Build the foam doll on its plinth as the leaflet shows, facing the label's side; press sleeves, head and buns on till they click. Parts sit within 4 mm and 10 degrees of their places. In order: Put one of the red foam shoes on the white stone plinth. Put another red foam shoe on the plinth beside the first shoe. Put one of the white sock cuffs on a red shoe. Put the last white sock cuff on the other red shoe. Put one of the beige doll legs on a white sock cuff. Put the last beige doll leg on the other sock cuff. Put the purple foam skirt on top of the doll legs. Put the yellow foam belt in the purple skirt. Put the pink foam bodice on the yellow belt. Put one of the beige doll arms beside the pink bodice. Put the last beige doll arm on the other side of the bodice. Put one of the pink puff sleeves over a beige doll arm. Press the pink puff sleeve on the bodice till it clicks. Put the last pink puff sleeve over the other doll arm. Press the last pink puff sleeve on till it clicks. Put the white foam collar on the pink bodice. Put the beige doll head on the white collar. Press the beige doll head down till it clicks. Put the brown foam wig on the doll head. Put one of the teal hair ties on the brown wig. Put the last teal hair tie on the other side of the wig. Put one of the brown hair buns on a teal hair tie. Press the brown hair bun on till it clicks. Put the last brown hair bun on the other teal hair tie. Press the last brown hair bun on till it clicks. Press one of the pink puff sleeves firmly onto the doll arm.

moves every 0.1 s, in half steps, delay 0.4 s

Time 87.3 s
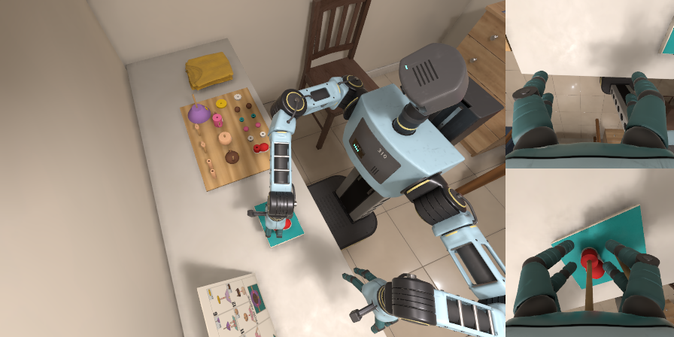C563 R516716304495600500501500600042t519471631i519529631m481528631r481471631e528650380 L574684246500600500460500592112t519566631i519434631m481434631r481566631e644660238

R463444601e477462589
R452474625e469476611
R452496635502496500500e469490621
R454508639502490498500e472502625
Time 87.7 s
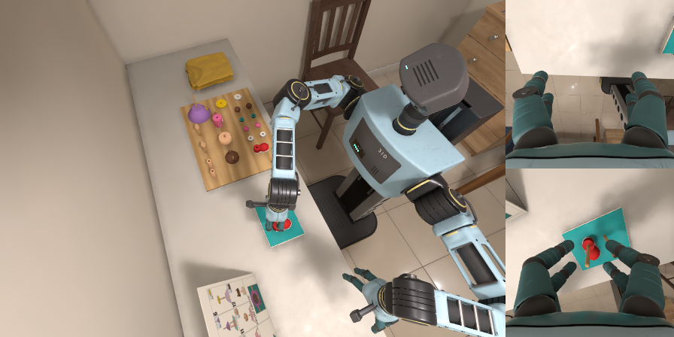C563 R514696310494600500501500600042t519471631i519529631m481529631r481471631e529642384 L574684246500600500460500592112t519566631i519434631m481434631r481566631e644660238

R460518637502480498500e478510625
R466526633502468498500e486518624
R476534625502460500500
R483538616502454500500
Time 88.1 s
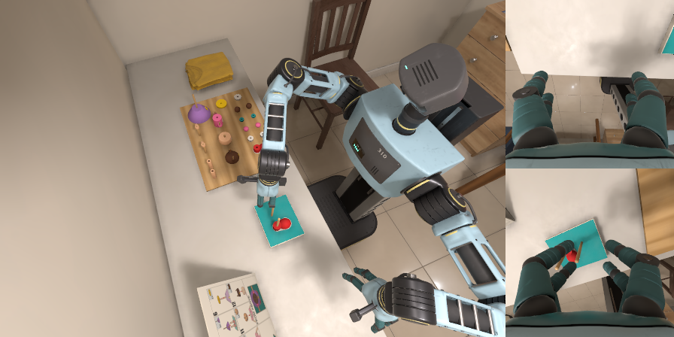C563 R507694327494600499499500600042t519471631i519529631m481529631r481471631e524639403 L574684246500600500460500592112t519566631i519434631m481434631r481566631e644660238

R487538610502452500500
R489538604502450498500
R491538604502450498500
R493538602502450498500
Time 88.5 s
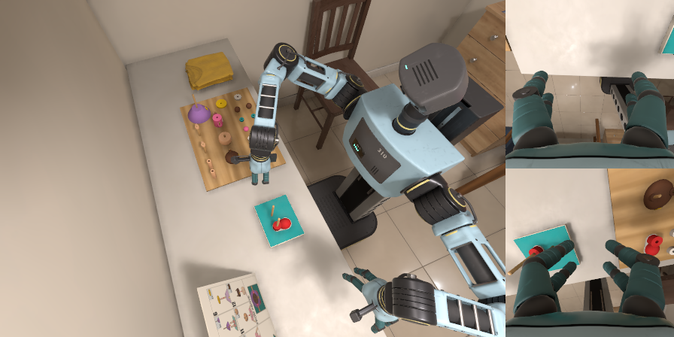C563 R502699347494600498480500598042t519471631i519529631m481529631r481471631e522642423 L574684246500600500460500592112t519566631i519434631m481434631r481566631e644660238

R491542604502452500500
R491548606500454500500e532540585
R491560604500460500500e536542581
R493568596500470500500
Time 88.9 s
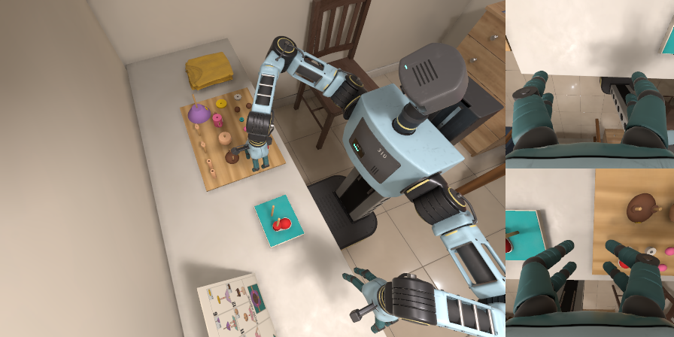C563 R500705363495600497454500589042t519471631i519529631m481529631r481471631e524648438 L574684246500600500460500592112t519566631i519434631m481434631r481566631e644660238

R494570582502482500500
R496560562
R497542540502496500500
hold
